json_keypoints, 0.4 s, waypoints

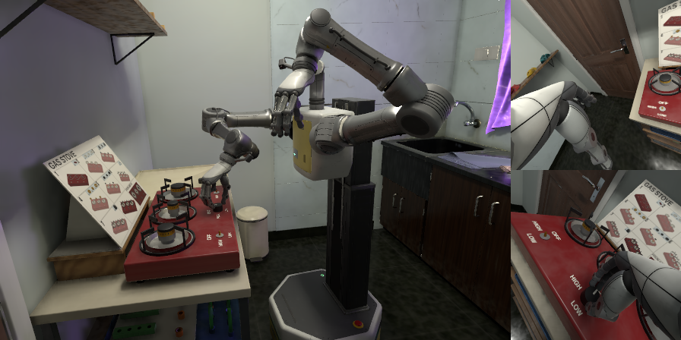R 522 202 109, 0 0 -100, 95 33 0, 30, tips 14 25 134, 26 71 136, 7 71 136, -11 44 66. L 343 481 406, 0 0 -100, -71 -70 0, 104, tips 9 10 133, 25 -112 135, 6 -113 135, -11 -113 131. Base. Camera 605 1256 535, -20 -94 -28, -97 23 -4
{"right": {"points": [521.7, 202.0, 228.6, 497.9, 193.8, 108.6, 545.3, 210.1, 108.5], "thumb": [14.3, 24.6, 134.0], "index": [25.9, 70.7, 135.8], "middle": [7.0, 71.2, 136.1], "ring": [-10.7, 44.4, 65.8]}, "left": {"points": [342.6, 481.4, 526.3, 299.0, 437.5, 406.3, 386.9, 524.5, 406.3], "thumb": [8.8, 9.9, 133.1], "index": [24.9, -112.5, 134.8], "middle": [6.5, -112.6, 135.3], "ring": [-11.4, -113.2, 131.3]}, "base": [0.0, 0.0, 0.000]}

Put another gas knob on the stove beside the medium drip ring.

{"right": {"points": [502.8, 203.6, 282.8, 473.2, 193.4, 162.8, 532.3, 213.7, 162.8], "thumb": [13.3, 18.5, 133.9], "index": [25.8, 80.1, 135.7], "middle": [7.0, 80.4, 135.9], "ring": [-10.8, 43.4, 69.8]}, "left": {"points": [342.0, 481.1, 526.6, 298.4, 437.2, 406.6, 386.3, 524.3, 406.6]}, "base": [0.0, 0.2, 0.000]}
